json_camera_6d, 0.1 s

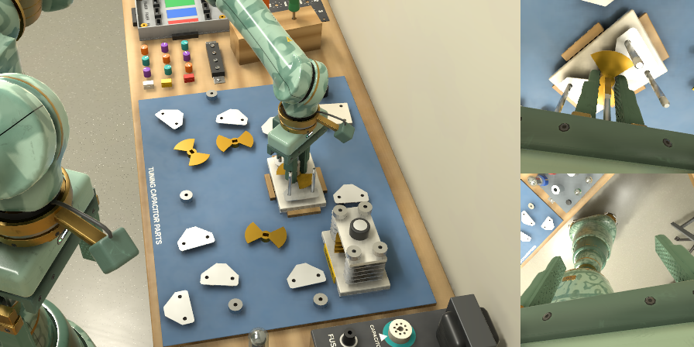R -178 115 654, 0 68 73, -30 70 -65, 110. L 65 -5 1312, 0 68 73, -65 56 -52, 19. Base. Camera 1864, 0 -68 -73
{"right": {"position": [-0.178, 0.115, 0.654], "rotation": [0.954, 0.221, -0.201, -0.299, 0.698, -0.650], "gripper": 0.110}, "left": {"position": [0.065, -0.005, 1.312], "rotation": [0.762, 0.470, -0.445, -0.647, 0.557, -0.520], "gripper": 0.019}, "base": [0.000, 0.000, 0.000]}

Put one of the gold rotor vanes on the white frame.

{"right": {"position": [-0.178, 0.115, 0.654], "rotation": [0.954, 0.221, -0.200, -0.298, 0.698, -0.650], "gripper": 0.110}, "left": {"position": [0.064, -0.004, 1.312], "rotation": [0.763, 0.469, -0.446, -0.647, 0.558, -0.520], "gripper": 0.031}, "base": [0.000, 0.000, 0.000]}
